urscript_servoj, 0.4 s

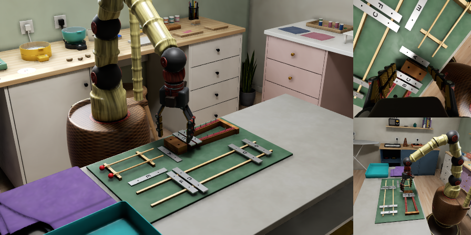R joints 1 9 10 108 0 53 54, 534 -6 77, -1 0 -100, -83 -56 0, 96. Torso joints 26. Base. Camera 1610 -793 789, -72 54 -44, 60 80 -1
servoj([0.0166, 0.1589, 0.1794, 1.8869, 0.0072, 0.9188, 0.9506])
rq_move(70)
set_torso([0.026])
set_base([0.000, 0.000, 0.0000])

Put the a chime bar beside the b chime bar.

servoj([0.0658, 0.1804, 0.2069, 1.8860, 0.0026, 0.8640, 1.4304])
rq_move(0)
set_base([0.000, 0.000, -0.0001])
